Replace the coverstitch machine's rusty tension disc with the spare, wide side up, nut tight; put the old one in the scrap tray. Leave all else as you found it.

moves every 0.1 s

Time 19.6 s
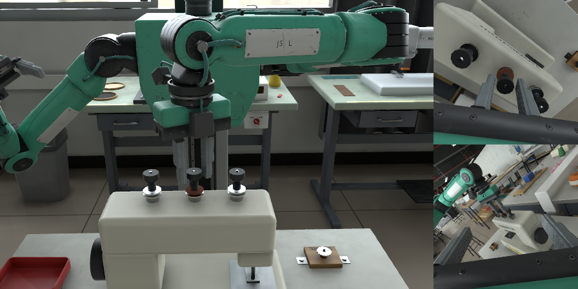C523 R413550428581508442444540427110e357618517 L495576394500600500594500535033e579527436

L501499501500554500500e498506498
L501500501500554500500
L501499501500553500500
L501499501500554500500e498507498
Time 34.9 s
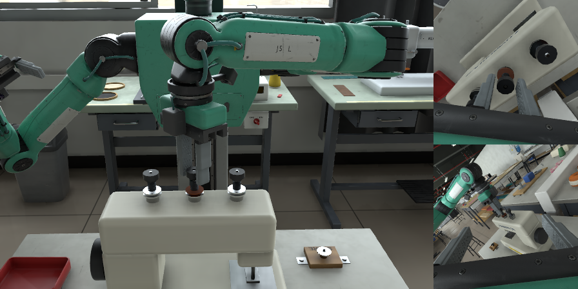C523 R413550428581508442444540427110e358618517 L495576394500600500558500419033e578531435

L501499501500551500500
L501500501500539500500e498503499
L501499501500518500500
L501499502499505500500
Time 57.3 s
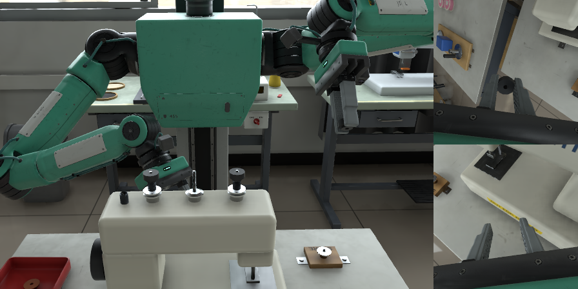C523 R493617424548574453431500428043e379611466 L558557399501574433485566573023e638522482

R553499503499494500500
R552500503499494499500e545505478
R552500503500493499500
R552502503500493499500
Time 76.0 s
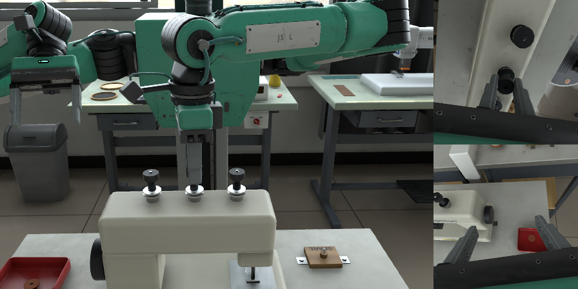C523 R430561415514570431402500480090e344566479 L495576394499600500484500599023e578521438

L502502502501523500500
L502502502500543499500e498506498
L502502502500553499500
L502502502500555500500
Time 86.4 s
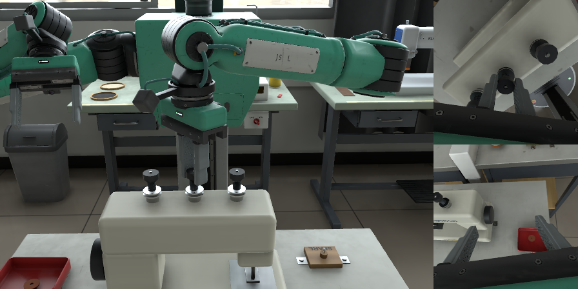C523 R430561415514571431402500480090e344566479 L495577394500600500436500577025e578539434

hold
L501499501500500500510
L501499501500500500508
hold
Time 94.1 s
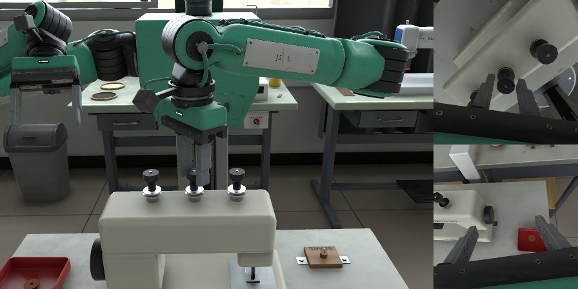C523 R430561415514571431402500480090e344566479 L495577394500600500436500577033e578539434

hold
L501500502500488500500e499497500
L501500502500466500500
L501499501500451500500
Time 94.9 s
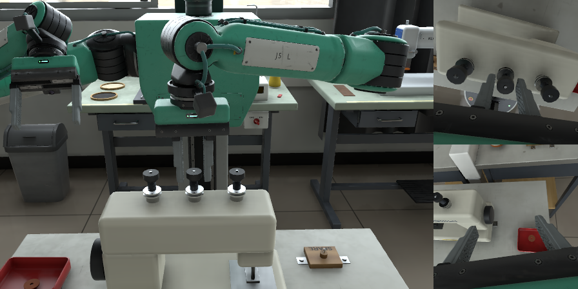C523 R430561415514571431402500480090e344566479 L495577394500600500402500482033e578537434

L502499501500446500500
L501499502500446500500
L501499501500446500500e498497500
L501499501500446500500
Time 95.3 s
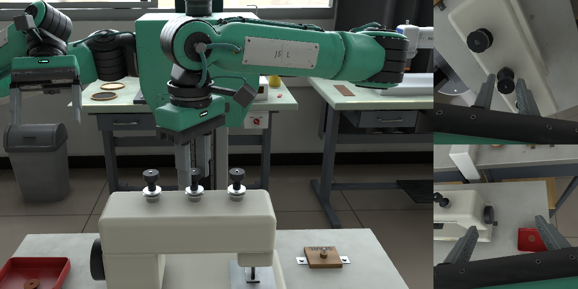C523 R430561415514571431402500480090e344566479 L495577394501600500447500415033e578535435

L501499501500447500500
L501499502500447501500e499497500
L501499502500446501500
L501499501500446500500e499494501
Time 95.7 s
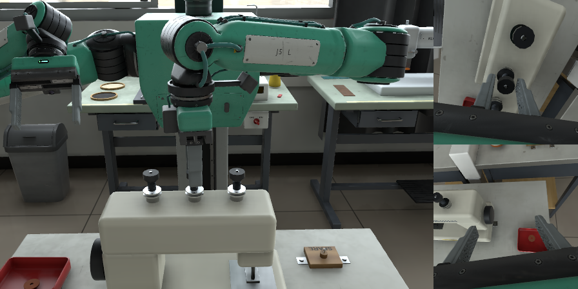C523 R430561415514571431402500480090e344566479 L495577394500600500525500403033e579533435

L501500501500446500500
L501499501500446500500
L501499501500446500500e499495501
L501499501500446500500
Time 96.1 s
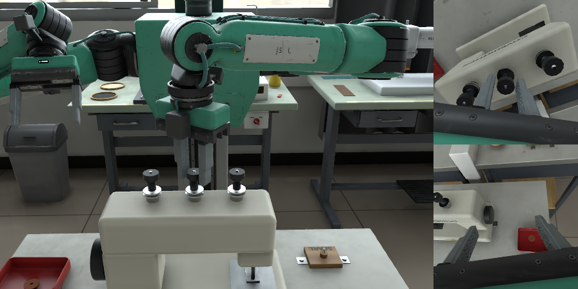C523 R430561415514571431402500480090e344566479 L495577394500600501588500453033e578531435

L501499502500446500500
L501499502500446500500e499494501
L501499501500446500500
L501498501499446500500
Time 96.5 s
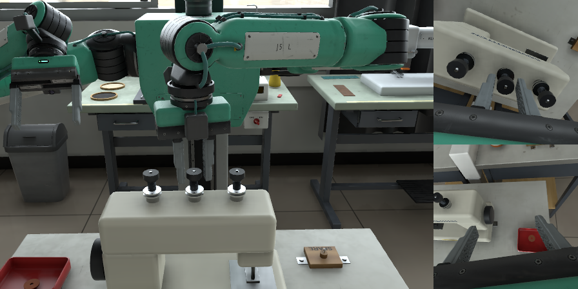C523 R430561415514571431402500480090e344566479 L495577394500600501594499533033e578528436

L501499501499446500500e499494501
L501499501500447500500
L501499501500446501500e499492502
L501499501500446501500
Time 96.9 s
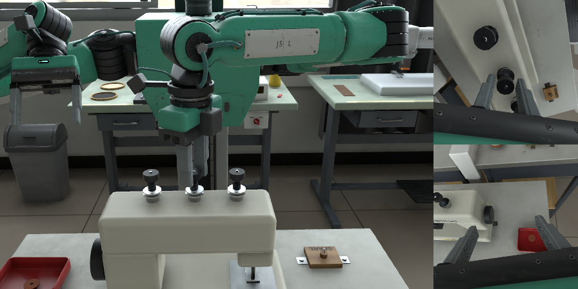C523 R430561415514571431402500480090e344566479 L495577394500600500540500592033e578525437

L502499502500446500500
L501499501500459500500
L501499501500480500500
hold
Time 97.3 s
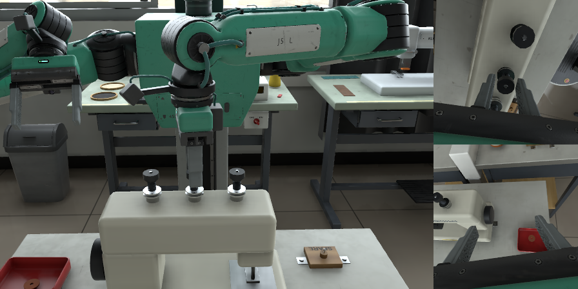C523 R430561415514571431402500480090e344566479 L495577394500600501483499599033e578523437

hold
L501499501499501500479
hold
L501499501500500500500
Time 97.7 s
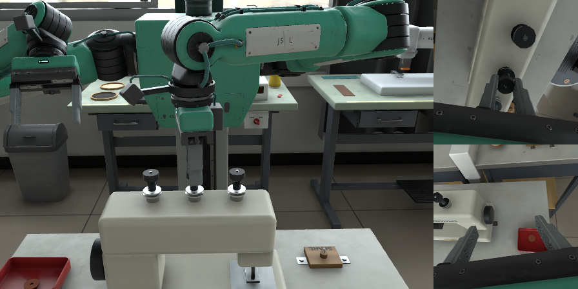C523 R430561415514571431402500480090e344566479 L496577394500600500483500599023e578523437

hold
L501499501500512500500e498501499
L501499502500534500500
L501499502500549500500e500508498
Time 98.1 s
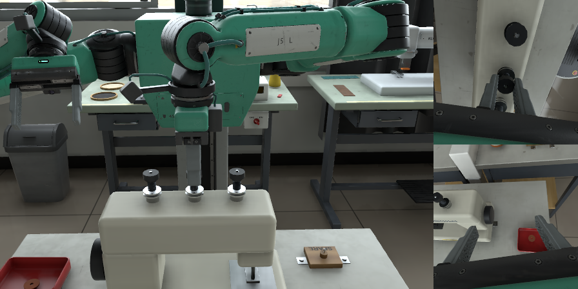C523 R430561415514571431402500480090e344566479 L496577394500600500507500600023e579524437

L501499502500553500500
L501499502500554500500
L501499502500554500500e499507498
L501499502500554500500
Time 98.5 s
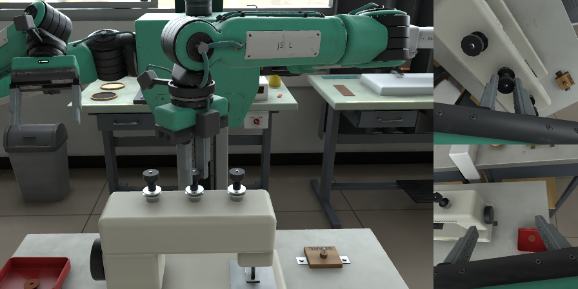C523 R430561415514571431402500480090e344566479 L495577393500600500578500563023e579527436

L501499502500554500500
L501499502500554500500e498507498
L501499502500554500500
L501499502500554500500
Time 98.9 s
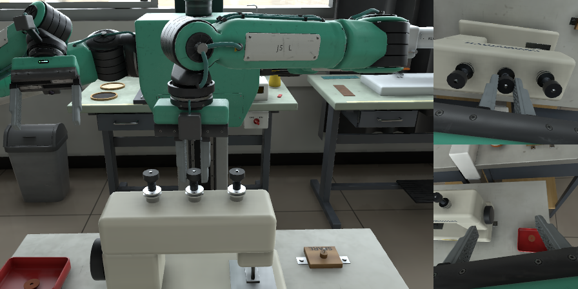C523 R430561415514571431402500480090e344566479 L495577393500600500599500486023e579530436

L501499502500554500500e498506498
L502499502500554499500
L502499502500553499500
L502499502500554499500e498505499
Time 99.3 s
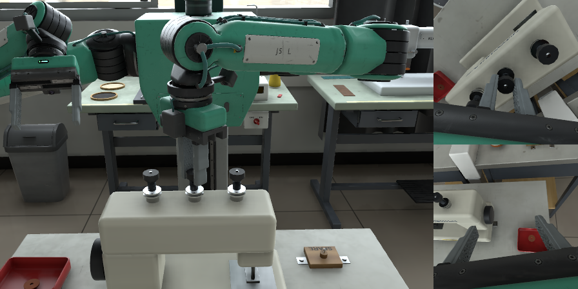C523 R430561415514571431402500480090e344566479 L495577393500600500558500418023e579533435

L502499502500554500500
L502499502500554500500
L502499501500554500500e499505499
L502499501500554500500
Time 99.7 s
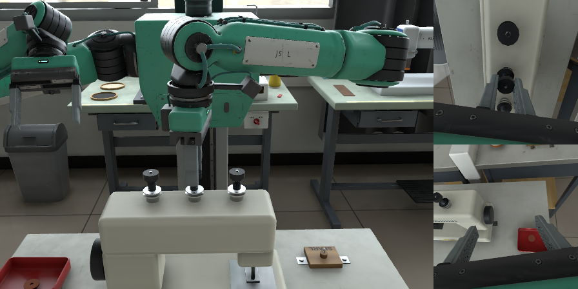C523 R430561415514570431402500480090e344566479 L495577394500600500478500402023e579535435

L502499501499553500500e499504499
L502499501499554500500
L502499501499554500500
L502499501499554500500e499504499
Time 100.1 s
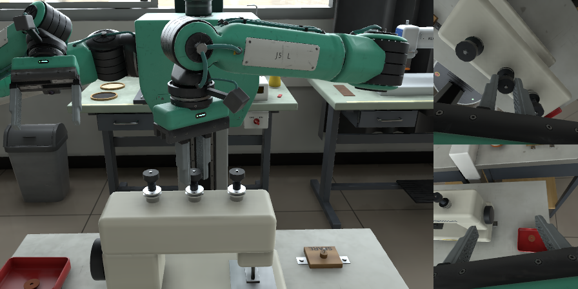C523 R430561415514571431402500480090e344566479 L495577394500600500414500449023e579537434

L501499501500554500500
L501499501500554500500e497501499
L501499501499554500500
L501499501500553500500
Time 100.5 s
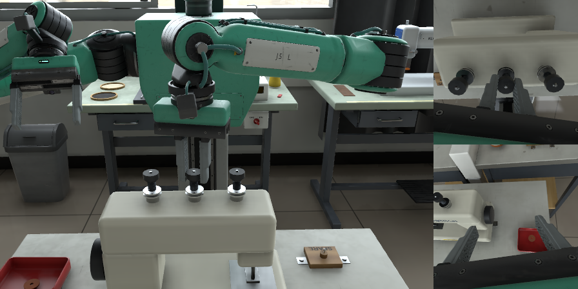C523 R430561415514571431402500480090e344566479 L495577394500600500404500528023e578538434

L501499501500554500500e498504499
L501499501500542500500
L501499501500519500500
L501499501500505500500
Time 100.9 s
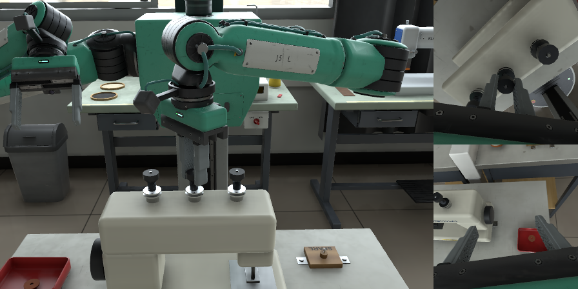C523 R430561415514571431402500480090e344566479 L496577394500600500435500576023e578539434

hold
hold
L501499501500499500510
hold
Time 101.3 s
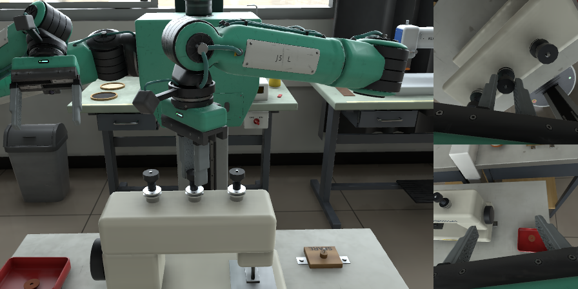C523 R430561415514571431402500480090e344566479 L496577394500600500436500577033e578539434

hold
hold
L501499501500489500500
L501499501499468500500
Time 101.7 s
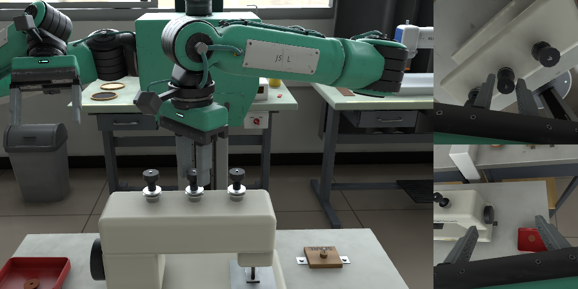C523 R430561415514571431402500480090e344566479 L496577394500600500426500567033e578539434

L501499501499453500500e501496501
L501499501500449501500
L501499501500449501500
L501499501500449500500e498497500
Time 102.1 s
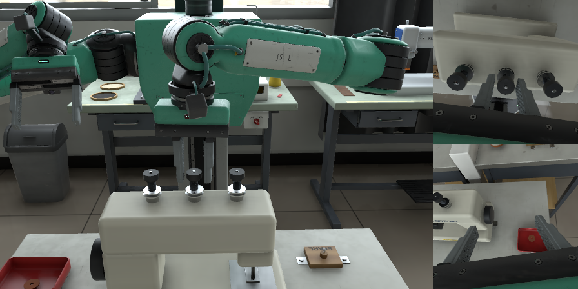C523 R430561415514571431402500480090e344566479 L496577394500600500400500496033e579538434

L501499502500449500500
L501499502500449500500
L501499501500449500500e498496500
L501499501500449500500
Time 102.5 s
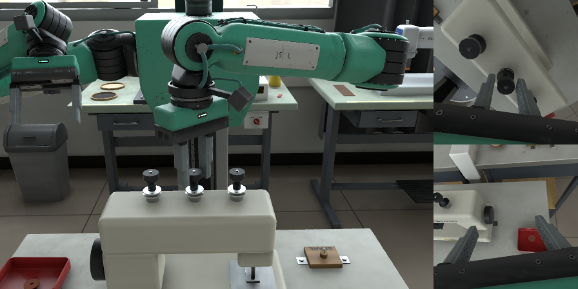C523 R430561415514571431402500480090e344566479 L496577394500600500432500427033e579536435

L501499501500449500500
L501499501500449500500e499495501
L501499501500449500500
L501498502500448500500
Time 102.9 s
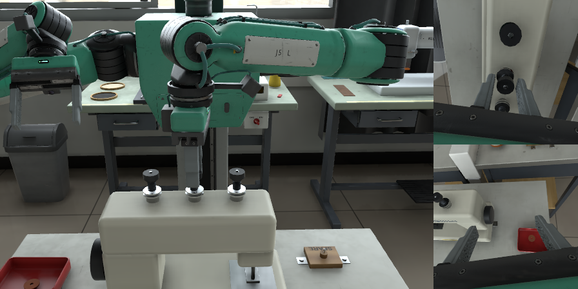C523 R430561415514570431402500480090e344566479 L496577394501600500504500400033e578534435

L501499502500448500500e498496500
L501499501500449500500
L501499501499449500500
L501499501499449500500e500496501
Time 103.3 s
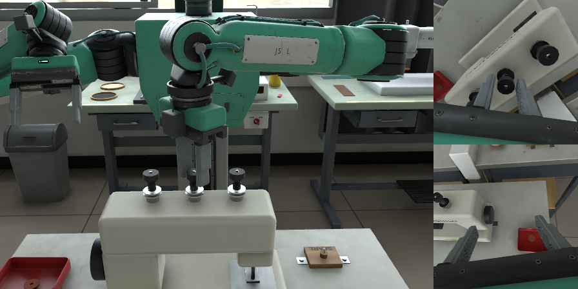C523 R430561415514571431402500480090e344566479 L495577394501600500573499432033e578532435

L501499501500449501500
L501499501500448501500e499494501
L501500501500460500500
L501498501500481500500
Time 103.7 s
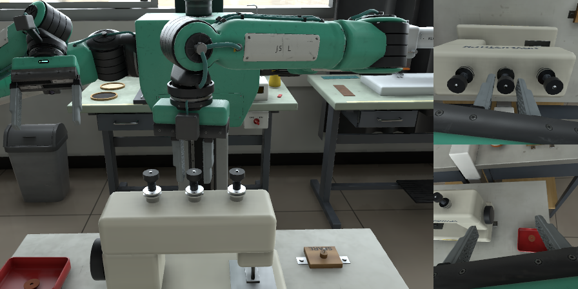C523 R430561415514571431402500480090e344566479 L495577394501600500599499490033e578530436

hold
hold
L501499502500500500479
hold
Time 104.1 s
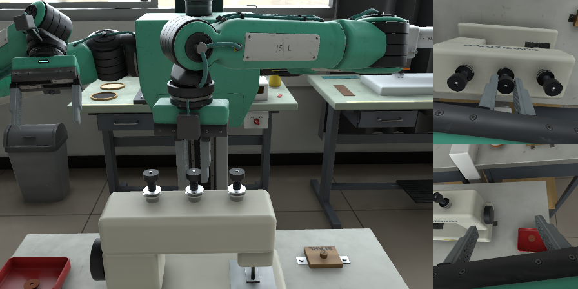C523 R430561415514571431402500480090e344566479 L495577394500600501600500492024e578530436

hold
hold
L501500501500513500500
L501500501500534500500
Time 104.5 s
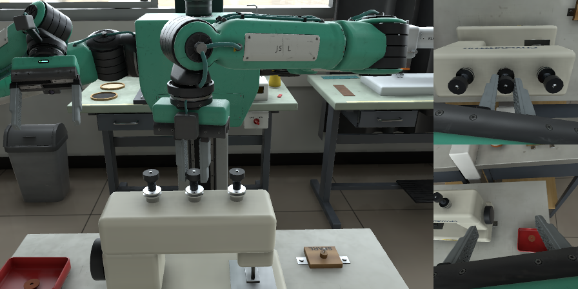C523 R430561415514570431402500480090e344566479 L495577394500600501597500477023e578530436

L501500501500548500500
L501500501500552500500e499505499
L501500501500553500500
L501500501500553500500
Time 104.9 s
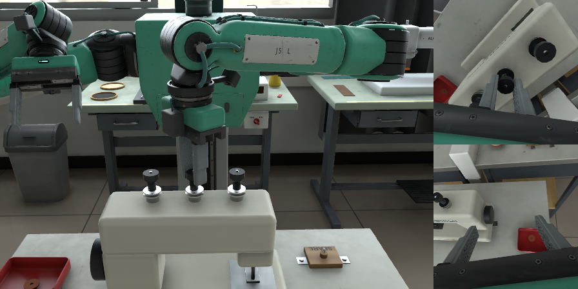C523 R430561415514571431402500480090e344566479 L495577394501600500551500414023e578532435

L501500501500553500500e499504499
L501500501500552500500
L501500501500553500500
L501500501500553500500
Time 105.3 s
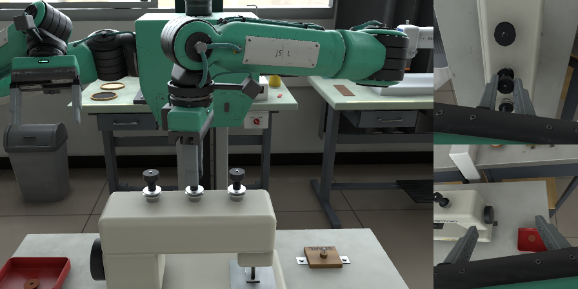C523 R430561415514571431402500480090e344566479 L495577394500600500474500403023e578535435

L501500501500553500500e498502499
L501500501500553500500
L501500501500552500500
L501500501500553500500
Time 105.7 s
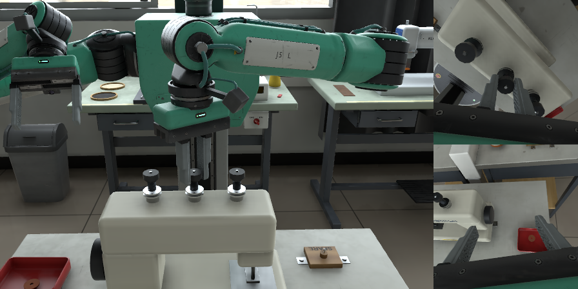C523 R430561415514571431402500480090e344566479 L495577394500600500413500451023e579536435

L501500501500550500500e498503499
L501500502500546500500
L501499502500541500500
L501499502500536500500
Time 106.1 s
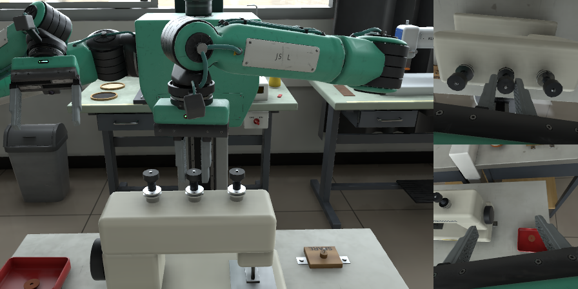C523 R430561415514571431402500480090e344566479 L495577394500600500401500514026e578538434

L501499501500526500500
L501499501499513500500
hold
hold
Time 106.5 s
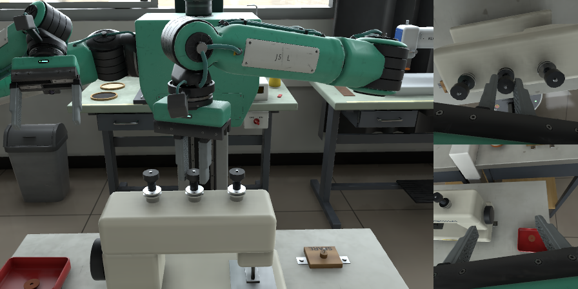C523 R430561415514571431402500480090e344566479 L495577394500600499405500531024e578538434

L501499501500500500518
hold
hold
hold
L501498502
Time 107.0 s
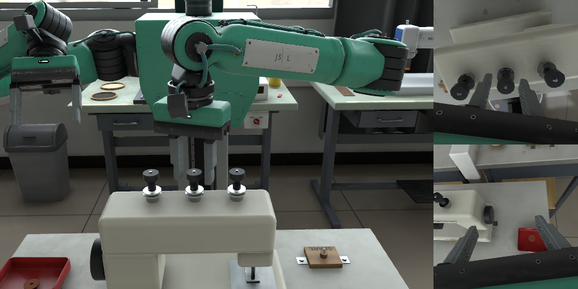C523 R430561415514571431402500480090e344566479 L495577393500600500405500531042e578538434

L501493502
L501486501e498491501
L503474502e499486502
L506466503499500501500e501482503
